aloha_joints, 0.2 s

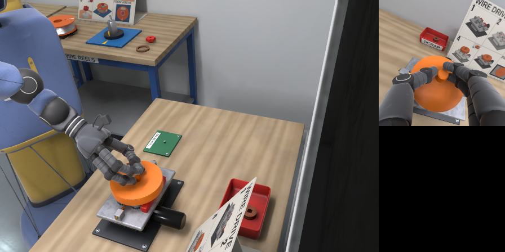R joints 134 21 -126 122 -32 -25 -134, 798 98 150, 70 42 -58, 65 -72 26, 14, tips 0 -20 177, 15 11 176, -15 22 179. Torso joints 481. Base. Camera 1440 -158 809, -65 45 -61, 61 79 -6
[2.333, 0.371, -2.191, 2.126, -0.559, -0.429, -2.334, 0.10, 0.000, -0.020, 0.177, 0.015, 0.011, 0.176, -0.015, 0.022, 0.179, 0.481, 0.000, 0.000, 0.000]

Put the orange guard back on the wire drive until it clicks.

[2.325, 0.370, -2.194, 2.125, -0.557, -0.433, -2.337, 0.00, 0.000, -0.012, 0.173, 0.015, 0.010, 0.176, -0.015, 0.009, 0.175, 0.480, 0.000, 0.000, 0.000]
